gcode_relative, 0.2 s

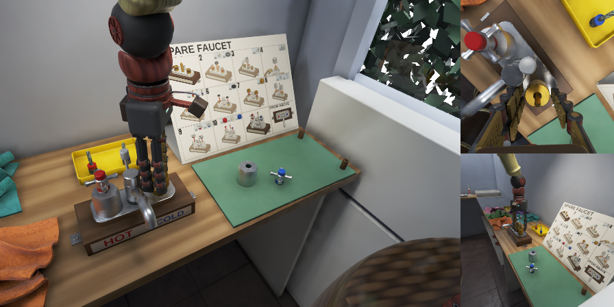R 476 288 963, 1 0 -100, 97 -26 1, 46. Camera 57 256 1350, 76 -20 -62, -19 -98 9

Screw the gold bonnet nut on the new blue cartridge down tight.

G91 G1 X-0.3 Y-0.1 Z-0.6 A0.0 B0.0 C16.0 S54.1
